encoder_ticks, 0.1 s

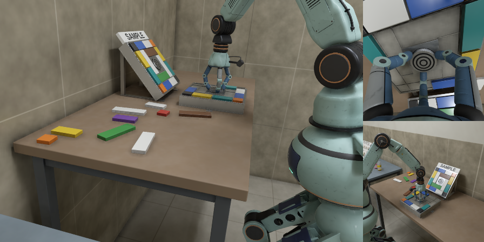R joints 38 21 110 9 42 -89, 339 -283 62, -1 0 -100, 71 70 -1, 53, tips 0 -34 146, 31 17 146, -30 17 146. Torso joints 214. Base. Camera 214 845 328, 22 -91 -36, -96 -25 6
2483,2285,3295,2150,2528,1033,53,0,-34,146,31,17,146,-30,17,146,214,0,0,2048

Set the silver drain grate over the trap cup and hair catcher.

2483,2285,3296,2150,2527,1033,52,0,-35,146,31,18,146,-30,18,146,214,0,0,2048
